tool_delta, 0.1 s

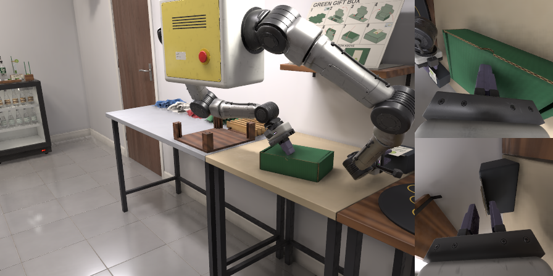R 637 465 1238, 81 0 58, 0 100 0, 24. L 299 454 1290, 46 81 -35, -64 58 50, 0. Base. Camera 540, -1 29 96, 100 4 0

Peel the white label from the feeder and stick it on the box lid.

R500500517500500500476 L501503503499500500501 B500500500
